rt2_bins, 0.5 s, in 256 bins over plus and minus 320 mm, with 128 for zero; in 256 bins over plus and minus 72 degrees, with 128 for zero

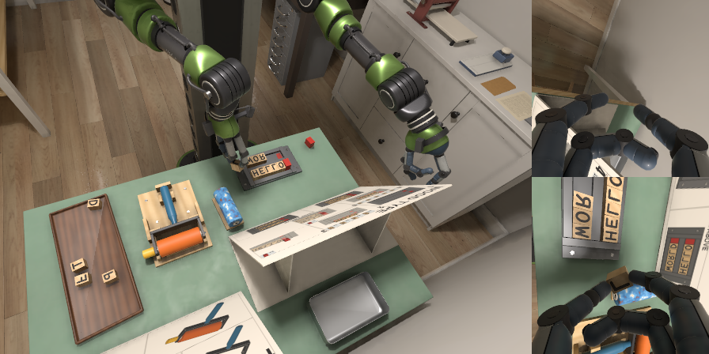R 337 -111 106, 40 12 -91, 88 20 42, 0, tips 0 -19 145, 12 18 147, -12 -22 98. L 570 301 146, 48 9 -87, 82 30 48, 8, tips 0 24 146, 12 -23 147, -12 21 97. Base. Camera 726 -272 719, -44 30 -85, 40 91 12

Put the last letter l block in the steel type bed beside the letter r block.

0 116 165 114 119 155 85 254 128 128 128 128 128 128 128 128 128 128 128 128 128 128 128 239 128 128 128 128 128 128 128 128 128 128 128 128
